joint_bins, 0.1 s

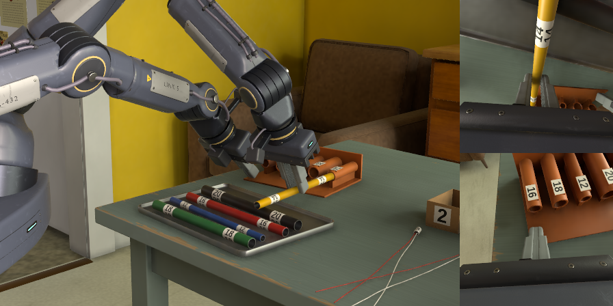R joints -54 95 9 34 -35 27 17, 464 458 799, 37 57 -73, 84 -54 1, 0. L joints 3 46 2 88 -66 52 -73, 575 315 821, 20 43 -88, -90 43 0, 13. Torso joints 456. Camera 737 -1012 1236, -20 94 -26, 98 21 0

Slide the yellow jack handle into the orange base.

128 128 128 128 128 128 128 1 129 128 128 127 128 128 126 0 128
